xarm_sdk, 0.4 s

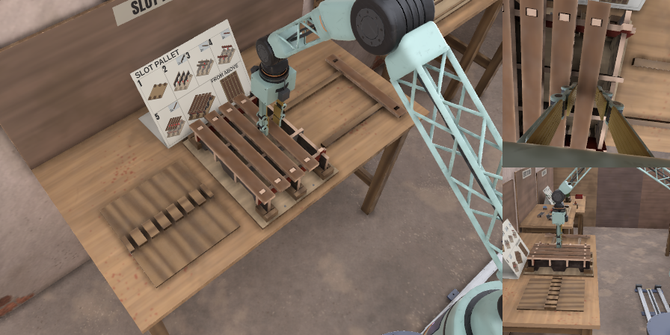R 927 -73 926, 0 0 -100, -1 -100 0, 44. Base. Camera 185 649 2171, 43 -37 -83, -64 -76 1
arm.set_servo_cartesian([927.1, -72.9, 926.4, 180.0, 0.0, -0.6])
arm.set_gripper_position(212)
base.move(0.0, 0.0, 0.0)

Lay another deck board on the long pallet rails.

arm.set_servo_cartesian([926.9, -74.9, 940.9, 180.0, 0.0, -0.6])
arm.set_gripper_position(285)
base.move(0.0, 0.1, 0.0)
